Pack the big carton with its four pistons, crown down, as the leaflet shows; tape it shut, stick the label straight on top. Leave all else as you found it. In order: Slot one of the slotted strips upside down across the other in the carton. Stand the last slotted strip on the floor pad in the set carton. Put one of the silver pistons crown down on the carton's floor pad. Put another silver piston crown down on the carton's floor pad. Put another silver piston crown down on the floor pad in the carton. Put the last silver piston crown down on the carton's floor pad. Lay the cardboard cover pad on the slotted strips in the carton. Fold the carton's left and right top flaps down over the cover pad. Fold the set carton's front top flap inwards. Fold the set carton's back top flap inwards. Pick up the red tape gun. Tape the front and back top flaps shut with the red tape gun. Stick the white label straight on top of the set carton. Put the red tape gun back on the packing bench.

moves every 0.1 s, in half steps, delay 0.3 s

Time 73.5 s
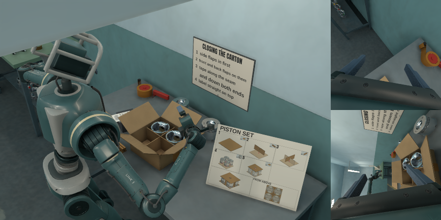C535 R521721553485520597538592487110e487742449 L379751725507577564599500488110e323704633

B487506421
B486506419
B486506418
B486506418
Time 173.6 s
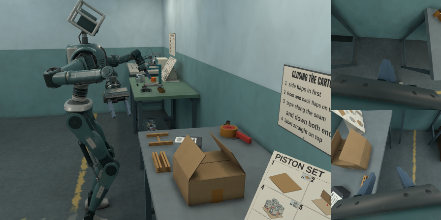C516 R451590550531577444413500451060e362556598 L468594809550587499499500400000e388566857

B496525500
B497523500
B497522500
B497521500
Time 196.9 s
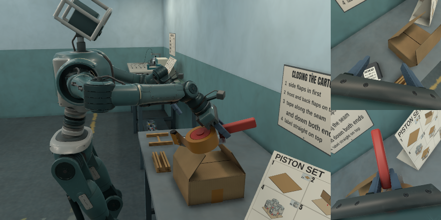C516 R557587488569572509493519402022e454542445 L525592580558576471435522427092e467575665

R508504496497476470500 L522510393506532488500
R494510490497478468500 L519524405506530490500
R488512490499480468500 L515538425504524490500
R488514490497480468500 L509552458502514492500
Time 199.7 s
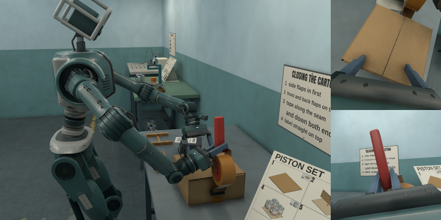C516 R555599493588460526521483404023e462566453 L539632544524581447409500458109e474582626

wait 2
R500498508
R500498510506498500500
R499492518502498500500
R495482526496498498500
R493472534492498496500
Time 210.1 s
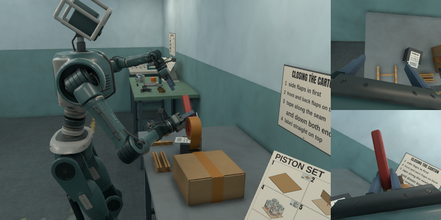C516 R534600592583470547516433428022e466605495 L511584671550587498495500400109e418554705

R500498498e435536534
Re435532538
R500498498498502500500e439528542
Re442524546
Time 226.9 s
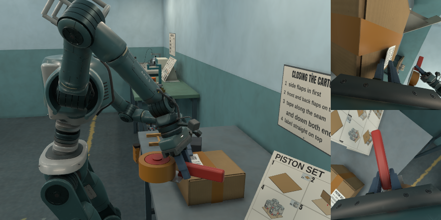C516 R517599435537591482456500410022e453494419 L526630532519547414511412454011e449606615

L491494536500500500489
L491492538502500500500
L493494526508500502500
L498496504520500505500
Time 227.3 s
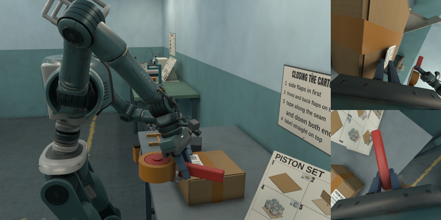C516 R517599435537591482456500410022e453494419 L525630536519547414511412454011e447605617

L503500484532500509500
L507500472538502509500
L507502474538500509500
L505502478532500507500
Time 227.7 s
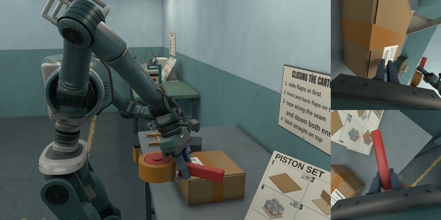C516 R517599435537591482456500410022e453494419 L524629538518556419513417445003e448603620

L503504482526500505500
L502510488516500503500
L500516494
L500518500
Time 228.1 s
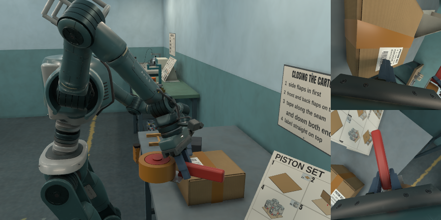C516 R517599435537591482456500410022e453494419 L526629533514576436517435426000e459597616

L500516498
L500510498
hold
hold
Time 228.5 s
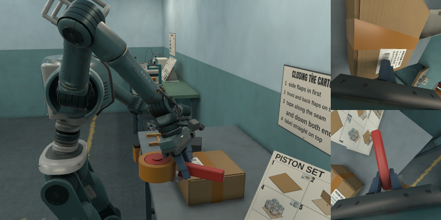C516 R517599435537591482456500410022e453494419 L526632532514579440518439423000e462596613

L500504494
L504504486
L507504468
L510504454
L510504446
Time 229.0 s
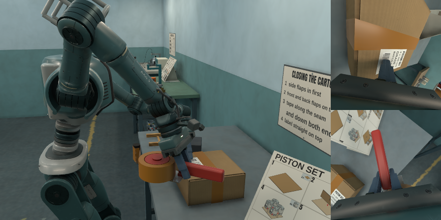C516 R517599435537591482456500410022e453494419 L526632531514579440518439423000e461596613

L510504446
L510504446
L512504446
L512504446
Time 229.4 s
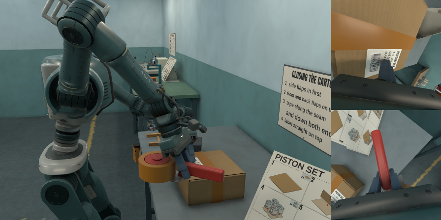C516 R517599435537591482456500410022e453494419 L528632521514579440518439423000e466595605

L512500448
L511478458
L507452476500500498540
L495434516506500496540
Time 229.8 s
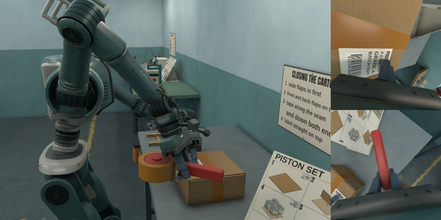C516 R517599435537591482456500410022e453494419 L530632512514579440518439423000e468595598

L484432555514502492540
L475442583518502489540e494484568
L471452595520502489540
L468462603520502489537
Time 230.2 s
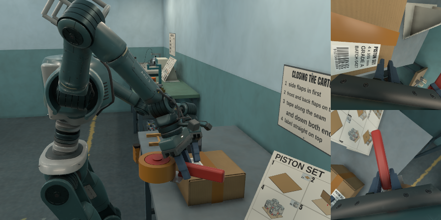C516 R517599435537591482456500410022e453494419 L530622510515581443516441421015e472591595

L468466607520502487500
L468468609520502487500
L468470609520502489500
L468472607520502489500
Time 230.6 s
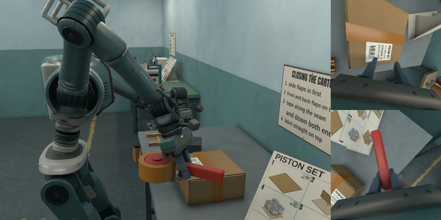C516 R517599435537591482456500410022e453494419 L523612533523587456510453412056e468586616

L468472607522502489500
L466472607522502489500
L466472609520502487500
L466472607520502487500
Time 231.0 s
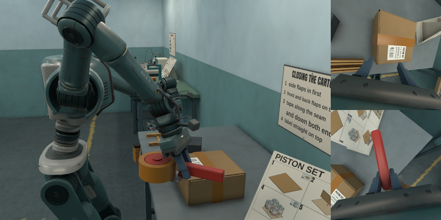C516 R517599435537591482456500410022e453494419 L517606553530589467505464407066e462582629

L468474607520502489500
L468474607522502489500
L468474605520502489500
L469476599518500489500
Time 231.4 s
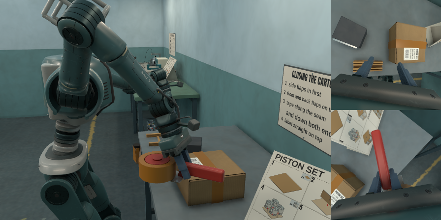C516 R517599435537591482456500410022e453494419 L510600576538590480501477403066e450575644

L471478593518500489500
L473480585518502491500
L477482573514502494500
L487490542508500496500
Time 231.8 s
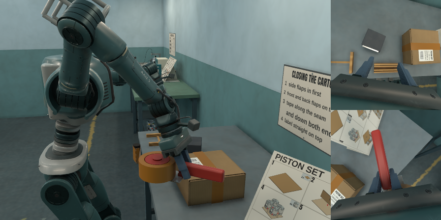C516 R517599435537591482456500410022e453494419 L504594599546589492499491400066e432566656

L496496514
L500500502
hold
hold
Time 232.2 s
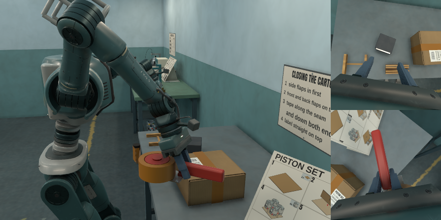C516 R517599435537591482456500410022e453494419 L500591611550587499498500400066e417557661

hold
B500501500
B500503500
B500506500
B500507500
B500509500
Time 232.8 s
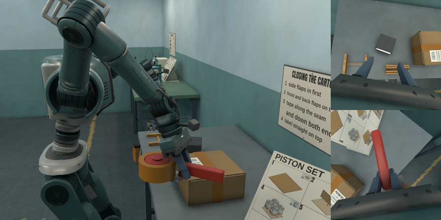C516 R517599435537591482456500410022e453494420 L500591611550587499499500400066e417557661

B499510500
B499511500
B500513500
B500515500
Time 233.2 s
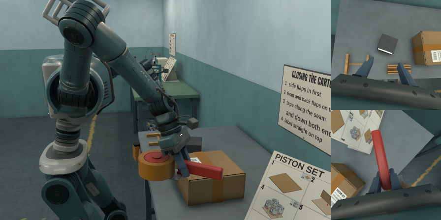C516 R517599439537591482456500410022e452494422 L499591614550587499499500400066e417557664

B500516500
B499517500
B499518500
B499520500
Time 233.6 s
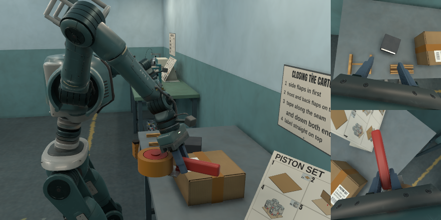C516 R516599444537591482456500410022e451494428 L498591620550587499499500400066e416557669

B500521500
B500523499
B499524499
B499525500
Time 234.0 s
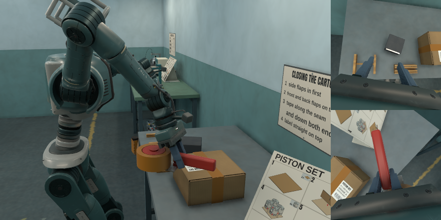C516 R514599452537591482456500410022e450494436 L496591628550587499499500400066e414557677

B499526500
B499528500
B499529500
B499531500
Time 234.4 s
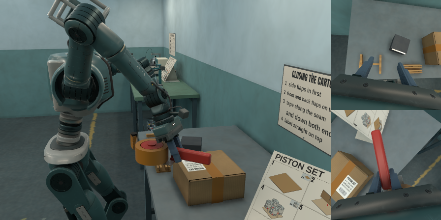C516 R512599462537591482456500410022e448494445 L495591638550587499498500400066e413557687

B499531500
B499532500
B499532500
B499534499
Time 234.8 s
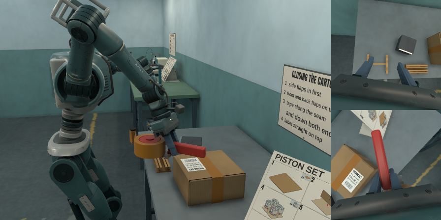C516 R509599475537591482456500410022e445494458 L492591651550587499498500400066e410557699

B499535499
B499536500
B499536500
B499537500
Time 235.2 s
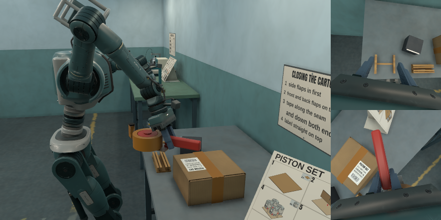C516 R507599489537591482456500410022e442494472 L490591665550587499498500400066e408557713

B499538500
B499539500
B499539500
B499539500
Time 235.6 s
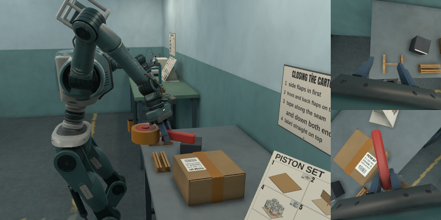C516 R504599504537591482456500410022e439494487 L487591680550587499498500400066e405557728

B499540499
B499540499
B499541500
B499541500
